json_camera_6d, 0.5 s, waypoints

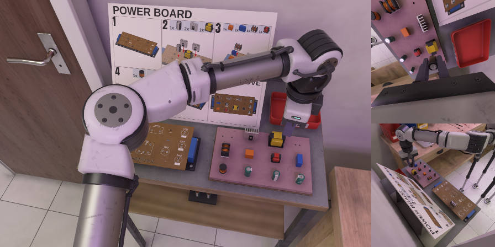R 245 7 701, 6 58 81, 33 -78 54, 21. Camera 675, -6 -59 -80
{"arm": {"position": [0.245, 0.007, 0.701], "rotation": [-0.941, -0.236, 0.241, 0.332, -0.777, 0.535], "gripper": 0.021}}

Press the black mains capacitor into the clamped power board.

{"arm": {"position": [0.076, 0.003, 0.710], "rotation": [-0.603, -0.623, 0.499, 0.796, -0.514, 0.320], "gripper": 0.010}}
